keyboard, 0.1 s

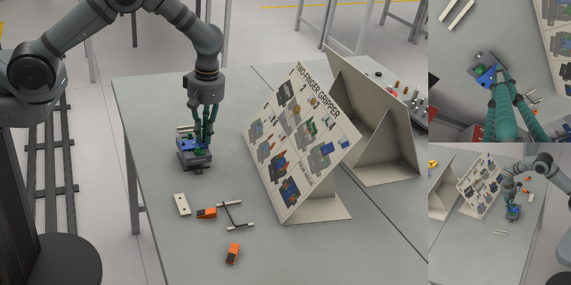R 9 698 1022, 1 100 0, 93 -1 37, 16. Base. Camera 777, 3 57 82, 100 -6 0

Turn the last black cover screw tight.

> a1 r1 w1 q12
